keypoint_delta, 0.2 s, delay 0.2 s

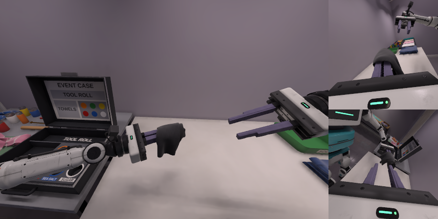R 215 207 253, -91 42 6, -11 -36 93, 39. L 32 284 325, 93 0 37, 37 9 -93, 5. Base. Head 12 30. Camera 1393, 0 50 87, 100 0 0

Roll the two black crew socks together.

R502510526491467474489480478 L502486499498505501503494490 B500500500
